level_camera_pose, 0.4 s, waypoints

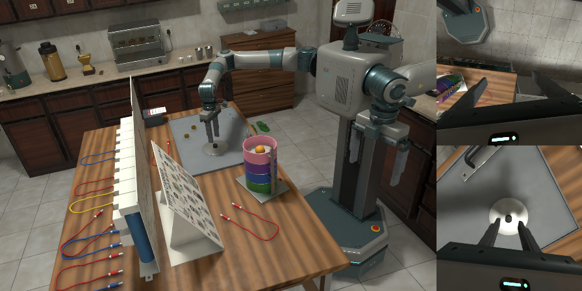R -116 840 1408, 0 100 0, -49 0 -87, 50. L 389 609 755, 0 100 0, 50 0 -87, 128. Base. Camera 915, -6 53 84, 99 11 0
R471710602500600500451500413050 L597652439500600500550500413128 B500500500

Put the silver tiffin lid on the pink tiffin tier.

R471717602500600500451500413038
